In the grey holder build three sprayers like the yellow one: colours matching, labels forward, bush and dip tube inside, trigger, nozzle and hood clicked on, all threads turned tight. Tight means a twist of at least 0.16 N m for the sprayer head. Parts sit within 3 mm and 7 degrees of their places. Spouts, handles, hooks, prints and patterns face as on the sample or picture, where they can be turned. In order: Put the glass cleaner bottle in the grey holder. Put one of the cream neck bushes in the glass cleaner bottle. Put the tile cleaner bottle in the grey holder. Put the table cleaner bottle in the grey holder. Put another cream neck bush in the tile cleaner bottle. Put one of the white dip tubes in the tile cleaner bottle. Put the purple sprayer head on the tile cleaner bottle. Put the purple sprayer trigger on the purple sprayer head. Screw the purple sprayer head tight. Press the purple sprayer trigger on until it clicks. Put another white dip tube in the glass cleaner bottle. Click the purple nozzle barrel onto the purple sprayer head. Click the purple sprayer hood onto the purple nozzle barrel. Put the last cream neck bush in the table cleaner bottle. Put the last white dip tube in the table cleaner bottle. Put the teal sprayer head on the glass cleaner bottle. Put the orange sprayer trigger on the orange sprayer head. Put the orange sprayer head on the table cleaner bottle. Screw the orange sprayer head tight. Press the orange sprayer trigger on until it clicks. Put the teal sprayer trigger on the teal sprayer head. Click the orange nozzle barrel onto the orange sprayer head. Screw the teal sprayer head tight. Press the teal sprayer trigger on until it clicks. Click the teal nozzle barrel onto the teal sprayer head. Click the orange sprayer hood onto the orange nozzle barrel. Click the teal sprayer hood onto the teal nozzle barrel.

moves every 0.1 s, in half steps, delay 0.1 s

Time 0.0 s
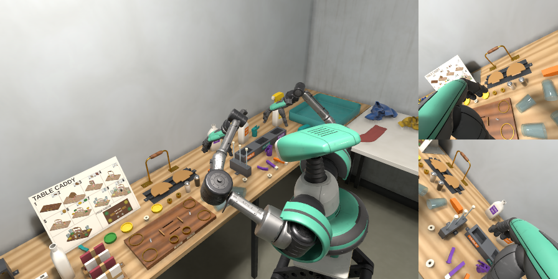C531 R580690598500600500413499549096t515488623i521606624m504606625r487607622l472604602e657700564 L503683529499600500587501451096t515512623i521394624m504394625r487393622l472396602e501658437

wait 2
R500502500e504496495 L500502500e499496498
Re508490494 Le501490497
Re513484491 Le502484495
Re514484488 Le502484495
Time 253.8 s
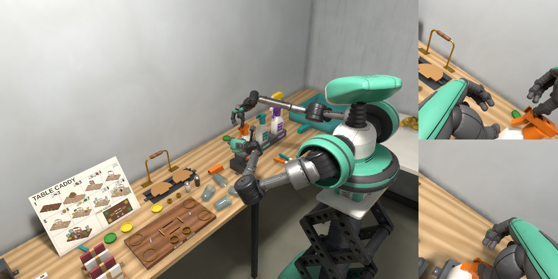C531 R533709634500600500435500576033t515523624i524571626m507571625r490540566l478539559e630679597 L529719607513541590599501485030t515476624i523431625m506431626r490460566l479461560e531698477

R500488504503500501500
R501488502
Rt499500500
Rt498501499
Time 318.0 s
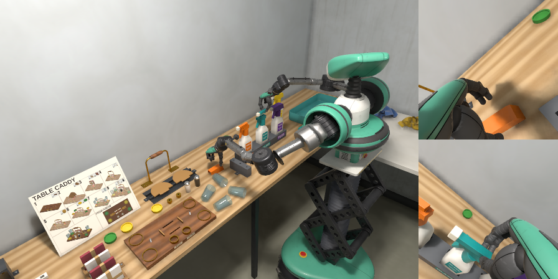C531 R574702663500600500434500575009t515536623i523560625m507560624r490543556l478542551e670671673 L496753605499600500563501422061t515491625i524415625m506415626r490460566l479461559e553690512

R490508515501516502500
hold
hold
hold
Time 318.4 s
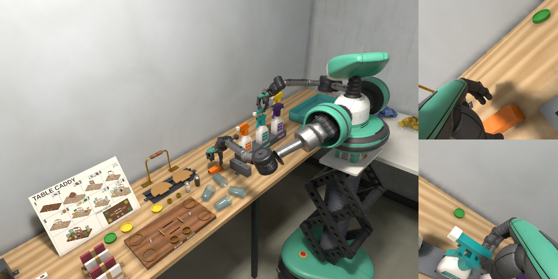C531 R573702664499600500438499578009t515536623i523560625m507560624r490543556l478542551e669671672 L497753605498600500563501422061t515491625i524415625m506415626r490460566l479461559e553690512

R502512499502496504500
R502524499502494508500
R504528500
R503522501502498504500
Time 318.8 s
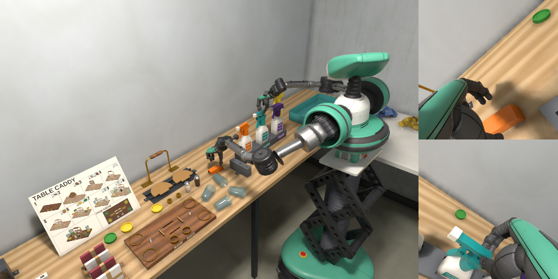C531 R573706664495600501436496577009t515536623i523560625m507560624r490543556l478542551e671674673 L497753605499600500563501422061t515491625i524415625m506415626r490460566l479461559e553690512

R502518499
R500516500
R500514500
hold
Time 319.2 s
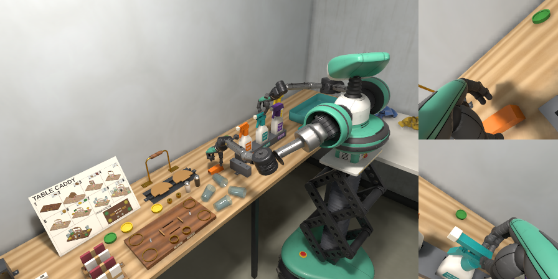C531 R573708664494600502436495576009t515536623i523560625m507560624r490543556l478542551e672675673 L497752605498600500563501422061t515491625i524415625m506415626r490460566l479461559e553690513

hold
R500516500
R500522500499502498500
R500524500
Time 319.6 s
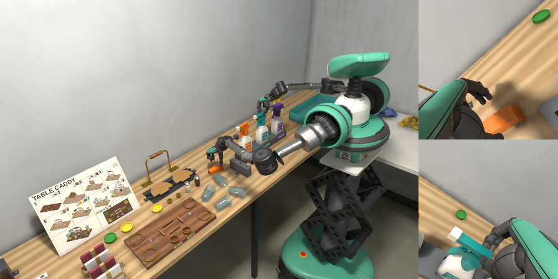C531 R573709664494600503436494577009t515537623i523560625m507560624r490543556l478542551e672675673 L497752605498600500563501422061t515491625i524415625m506415626r490460566l479461559e553690513

R498528501498502496500
hold
Rt505530485
hold
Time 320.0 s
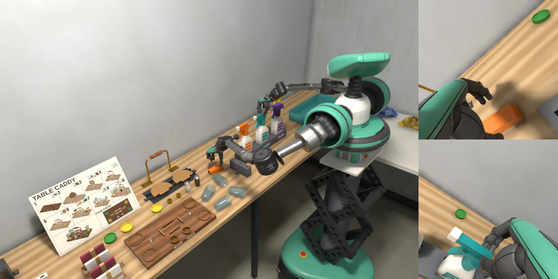C531 R573709664494600503437494577009t515536623i522560625m506560624r490543556l478542551e672676672 L497752605498600500563501422061t515491625i524415625m506415626r490460566l479461559e553690513

R500522500
R500520500t503524490i499487495m499489495 L496504502t500496500i500503500m500503500
R500512500t501508498i500496499m500496499e501496502 L496516502t500494500i500505500m500505500
R500504500t500499500i500501500m500501500 L496532502502500499500m500505500
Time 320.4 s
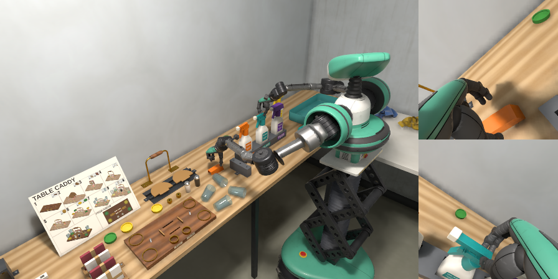C531 R573709664495600503437495577009t515536623i523560625m506560624r490543556l478542551e671675672 L497753605498600500563501422056t515488625i524418625m506418626r490460566l479461559e553691513

R500502500t500499500i499501500 L496542502t500496500i500505500m500505500
R500500500t500499500i499502500m500502500 L499542503t500496500i500505500m500506500
R500488500t500498500i500502500m500503500 L500536500i500505500m500506500
R500476500t500493500i500506500m500506501r500499501l500499501 L500528500t500496500i500505500m501506500
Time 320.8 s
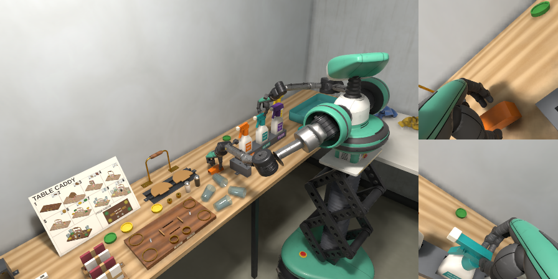C531 R573709664496600502437496577014t515533623i522563625m506563624r490543556l478542551e671674673 L496762605499600501563501422044t515483625i524424626m506425626r490460566l479461559e554694515

R500468500t500486500i501511500m500512501r500500503 L500516500500500500500t500496500i500506500m501506500
R502472499t500483500i501516500m500516501r500499504l501498505 Lt500496500i500505500m500506500
R500482500t500481501i501518500m500519501r500500505l500499503 Lt499495500i500506500m500506500
R500492500m500512501r500498506l501498506 Lt499495500i500506500m500506500
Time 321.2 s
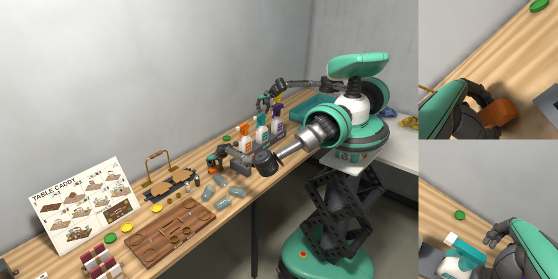C531 R573703664495600502437496577048t515516624i524579625m506579625r490542560l478540554e671672673 L496764605499600501563501422033t515479625i524430626m506432626r490460566l479461559e554695515

Rm500506500r500500503 Lt500495500i500506500m500506500
Rr500500502l501499504 Lt500499500i500506500m500501500
Rr500500502 Lt500493498i499503499m500504498
Rr500499503 Lt502480495i498508497m499509496r500499498l500500498
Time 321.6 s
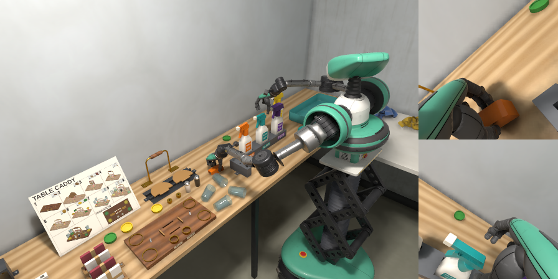C531 R573703664496600502437496577062t515508624i524585625m507585625r490541565l479539559e671672673 L496764605499600501563501422028t515478625i524435626m507435626r490460566l479461559e554695515

R500496500r500499501 L500496500t503468489i498513495m499514493r500500497l501500497
R503480501500490500500r500499501 L501478502t504466488i498516495m499516493
R509464504500478500500 L501456506t503467488r500500497l501499497
R527462513500462500500 L505428518r500500497
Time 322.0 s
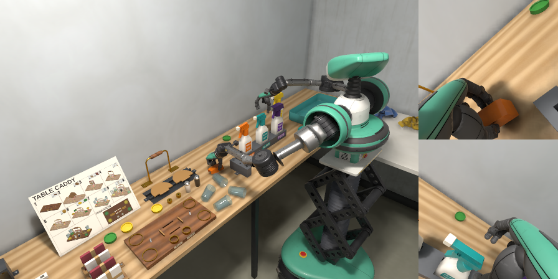C531 R574699664496600502431496572062t515508624i524585625m507585625r490540566l479539559e672671673 L496760606499600501563501422025t515475624i524435625m506435625r490460563l479461556e553693515

R546472523500448500500 L513408534m499516493l500500498
R560484531498440501500e596500523 L518396547r500500497l500500498
R569494536498438501500 L519394553498498501500
R572498536500436500500 L518392554i497516494r500499497l500499498
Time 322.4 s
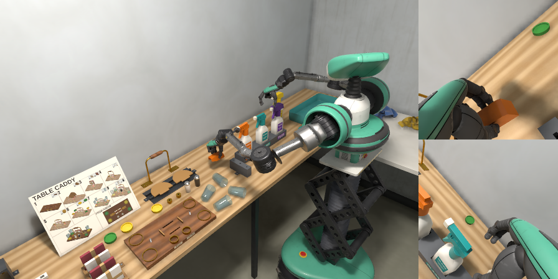C531 R587695671495600500406496534062t515508624i524585625m507585625r490540566l479539559e691671678 L500737616499600500564501423025t515475624i524435625m506435625r490460559l479460553e551689518

R569502536499434498500 L517394552e484476543
R567500537499434498500 L515394553e485472549
R567502537499434498500 L516396555500498500500r499499498l500499499e486472555
R568504538500434500500 L522396554
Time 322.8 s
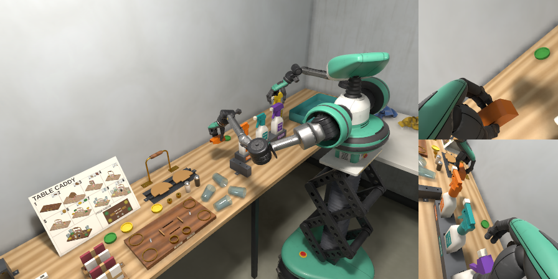C531 R600695677497600499400497492062t515508624i524585625m507585625r490540566l479539559e705672678 L503717626499600500564501423025t515475624i523435625m506435625r490459557l478459552e548684528

R569512536502434499500 L533398553
R569516536502434499500 L552406547500498500500r500498499l500499499
R566522535501432497500 L575426539
R565532533501432497500 L597454525500498500500
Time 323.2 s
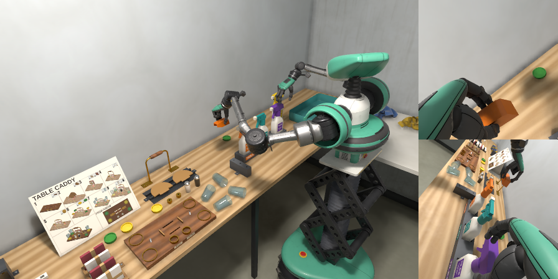C531 R614699685498600499415498447062t515508624i524585625m507585625r490540566l479539559e710674677 L514698635499600500565501424025t515475624i523435625m506435625r490457556l478458551e547679538

R563540532501434497500e491506500 L609480512500498500500
R560552531501434497500e487506500 L608504499499496498500
R559560530501432497500 L598516493
R558576528501432497500 L575518492
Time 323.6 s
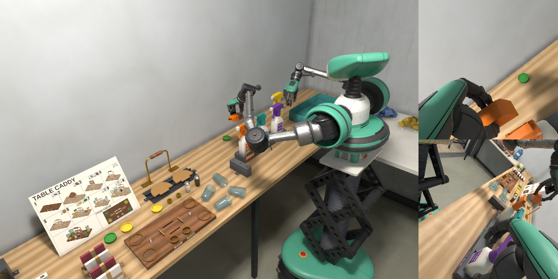C531 R628711692499600499455499411062t515508624i524585625m507585625r490540566l479539559e708676677 L538697636498600500567501426025t515475624i523435625m506435625r490457556l478458551e547680538

R556586529501434497500 L550512496
R555594530501434497500 L526506497
R554598528502432499500
R554600528504432498500
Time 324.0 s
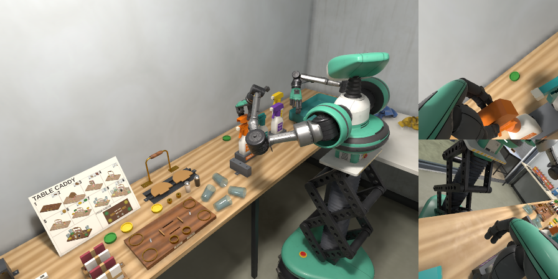C531 R638728698499600499496499400062t515508624i524585625m507585625r490540566l479539559e703681677 L543698636499600500567501426025t515475624i523435625m506435625r490457556l478458551e548682538

R553598526504434498500
R550592525502438499500e479514495 L500500500
R547584525502442499500
R535564520502454499500
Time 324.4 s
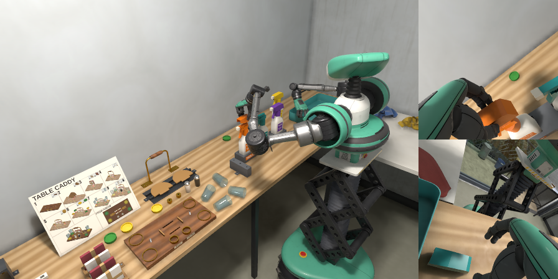C531 R649747704500600500540500408062t515508624i524585625m507585625r490540566l479539559e699685676 L542698636499600500567501425025t515475624i523435625m506435625r490457556l478458551e548682538

R525544512502470499500
R512520505502484499500 Lt502468488
hold
hold
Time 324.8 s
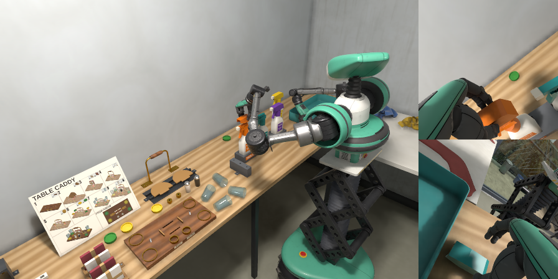C531 R652753705500600500553500415062t515508624i524585625m507585625r490540566l479539559e698686675 L542699636499600500567501425025t514475624i523435625m506435625r490457556l478458551e548682538

R500500500
R500502500t500503500i500496500m500497500
R498516501501500502500t500505500i500494500m500495500
R496528505
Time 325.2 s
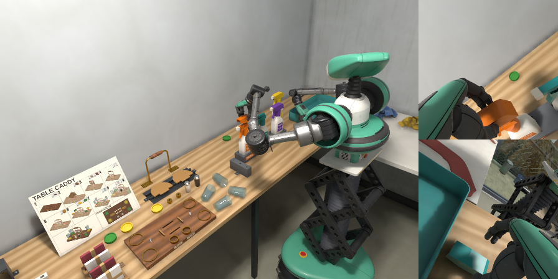C531 R652754705500600501553501415057t515510624i524582625m506583625r490540566l479539559e697687675 L543698636499600500567501425025t514475624i523435625m506435625r490457556l478458551e548682538

R497538506t500505500i500495500m500495500
R497540504t500504500i500495500m500495500
R498536501t500504500i500495500m500495500
R500526500t500504500i500496500m500495500
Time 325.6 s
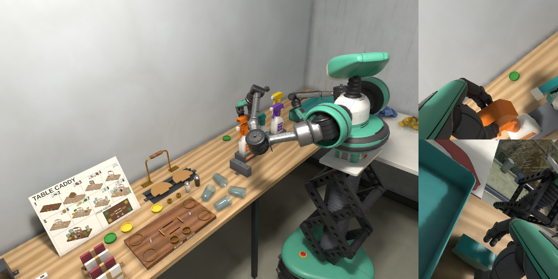C531 R651762706500600501552501415046t515516624i524576625m506577625r490540566l479539559e693690673 L542699636499600500567501425025t514475624i523435625m506435625r490457556l478458551e548682538

R500514500t500504500i500496500m500495500
Rt500504500i500496500m500495500
Rt500504500i500496500m500495500
Rt500504500i500496500m500495500
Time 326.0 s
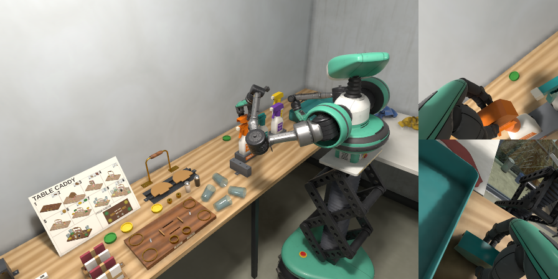C531 R651764706500600501553501415036t515520624i524571625m506571625r490540566l479539559e692691673 L542698636499600500567501425025t514475624i523435625m506435625r490457556l478458551e548682538

Rt500505500i500496500m500495500
Rt500505500i500496500m500495500
Rt500505500i500496500m500495500
Rt499500500i500496500m500501500
Rt500512497i499496499m500495498r500500499l500500499
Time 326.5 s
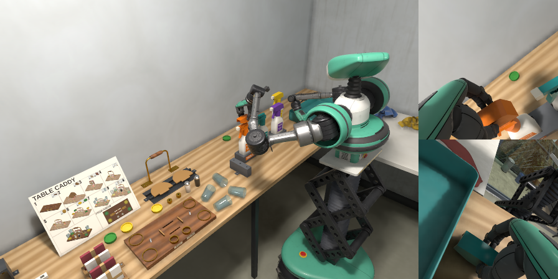C531 R651764706499600501553501415029t515523625i524566625m507566626r490540566l479539559e692691673 L542698636499600500567501425025t514475624i523435625m506435625r490457556l478458551e548682538

Rt502525492i499491497m499489495r500500497l500500498
R500496500t504534487i498486495m499484493l501500497
R499478498500502500500t504532488r500500497
R496454493500508500500i498484495m499483493r500500497l501501497
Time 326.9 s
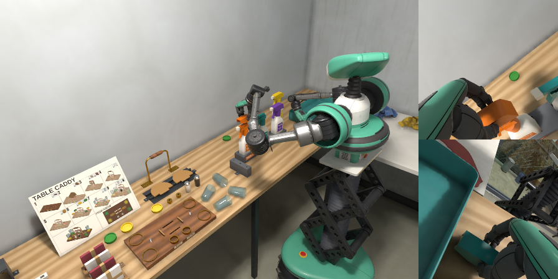C531 R651763706500600501552501415025t515526624i524567625m506566625r490540563l479539557e693690673 L542699636499600500567501425025t514475624i523435625m506435625r490457556l478458551e548682538

R489428474500526500500
R480410454498546501500r500500497l500500498e558474510
R472400444498560501500r500500497l500500498e563472507
R466396441498568501500e563474503
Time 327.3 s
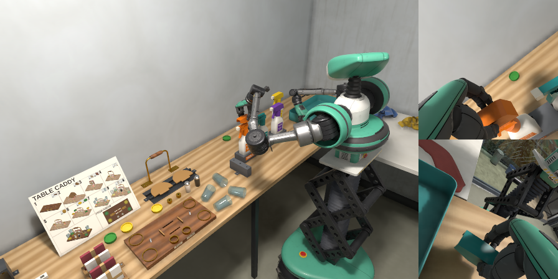C531 R648748700499600501531501405025t515526624i524566625m506566625r491540560l479539554e704685675 L542698636499600500567501425025t514475624i523435625m506435625r490457556l478458551e548682538

R463396440498570501500r500501497l500501498e559476500
R462396441497570499500e554474498
R460396442497568499500
R460398442498568501500r499501499l500501499
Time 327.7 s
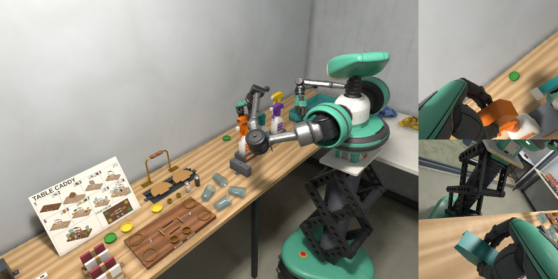C531 R640726688500600501482501402025t515526624i524566625m506566625r491541557l479540552e715680675 L543699636499600500567501425025t514475624i523435625m506435625r490457556l478458551e548681538

R458400443498568501500
R457404446498570501500
R451416456499570503500r500502499l500501499
R446428463499568503500
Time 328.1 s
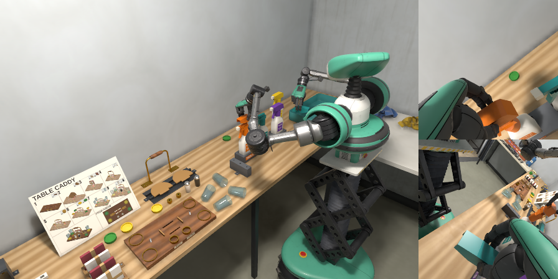C531 R632706676500600502438501422025t515526624i524566625m506566625r490541557l478541551e722674674 L543699636499600500567501425025t514475624i523435625m506435625r490457556l478458551e548681538

R439442471498568501500
R434454479498568501500e484482509
R429466486499568503500
R426474492499568503500
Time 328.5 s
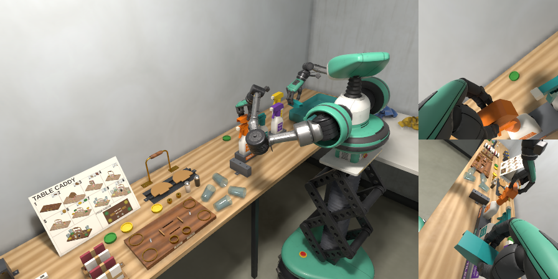C531 R619695671500600501408501461025t515526624i524566625m506566625r490543556l478542550e718671676 L542699636499600500567501425025t514475624i523435625m506435625r490457556l478458551e548682538

R421482497500568500500
R417490502500568500500
R414496505501568502500
R415500507501568502500
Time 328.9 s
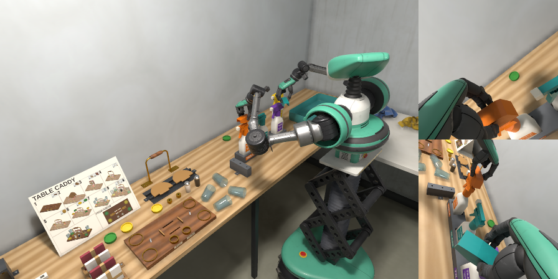C531 R602691670500600500400500509025t515526624i524566625m506566625r490543556l478542550e704670679 L543698636499600500567501425025t514475624i523435625m506435625r490457556l478458551e548682538

R420500507500564500500
R426500506502560499500
R442500506503546501500e427484491
R462502505503532501500
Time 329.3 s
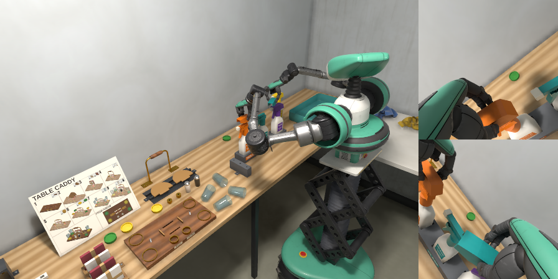C531 R586691671499600500414500551025t515526624i524566625m506566625r490543556l478542550e686667678 L542699636499600500567501425025t514475624i523435625m506435625r490457556l478458551e548682538

R481502503502518499500
R496500500500506500500t502531489
hold
hold
